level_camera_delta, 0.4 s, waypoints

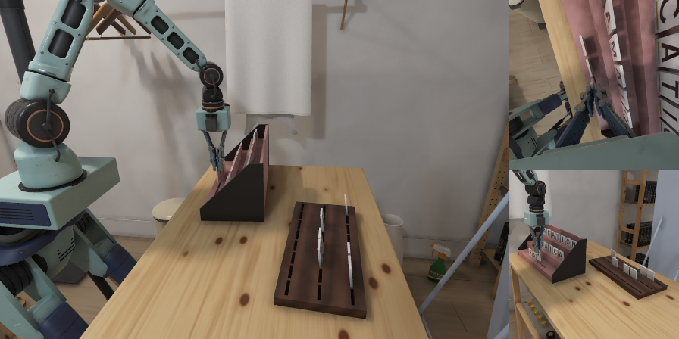R -129 378 961, 0 100 5, 100 1 -7, 4. Base. Camera 482, -1 38 92, 100 3 0

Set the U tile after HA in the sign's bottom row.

R501510500500500500497
